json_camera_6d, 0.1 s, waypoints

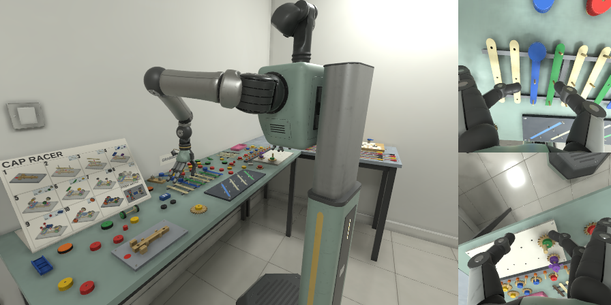R 367 -27 1373, 0 96 27, -78 17 -60, 57, tips 0 -44 145, 23 100 131, 0 31 147, -23 100 132. L -220 125 1097, 0 97 25, 58 -21 79, 53, tips 0 42 141, 23 -102 130, 0 -28 131, -23 -102 130. Base. Camera 460, -1 -96 -27
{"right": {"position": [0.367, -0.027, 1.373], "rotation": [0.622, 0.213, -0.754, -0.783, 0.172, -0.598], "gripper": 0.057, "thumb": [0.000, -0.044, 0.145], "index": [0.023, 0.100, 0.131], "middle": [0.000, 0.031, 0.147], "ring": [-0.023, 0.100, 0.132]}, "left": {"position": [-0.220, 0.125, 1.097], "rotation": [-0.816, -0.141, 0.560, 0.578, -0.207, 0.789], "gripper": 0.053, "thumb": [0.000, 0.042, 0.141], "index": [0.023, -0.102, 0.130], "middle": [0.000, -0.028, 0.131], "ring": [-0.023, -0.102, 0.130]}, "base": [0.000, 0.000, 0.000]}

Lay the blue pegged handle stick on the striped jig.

{"right": {"position": [0.367, -0.027, 1.373], "rotation": [0.620, 0.212, -0.755, -0.785, 0.171, -0.596], "gripper": 0.043, "thumb": [0.000, -0.030, 0.145], "index": [0.023, 0.103, 0.129], "middle": [0.000, 0.029, 0.147], "ring": [-0.023, 0.103, 0.129]}, "left": {"position": [-0.224, 0.139, 1.100], "rotation": [-0.816, -0.146, 0.559, 0.578, -0.207, 0.790], "gripper": 0.034, "thumb": [0.000, 0.029, 0.129], "index": [0.023, -0.103, 0.129], "middle": [0.000, -0.020, 0.130], "ring": [-0.023, -0.103, 0.129]}, "base": [0.000, 0.001, 0.000]}
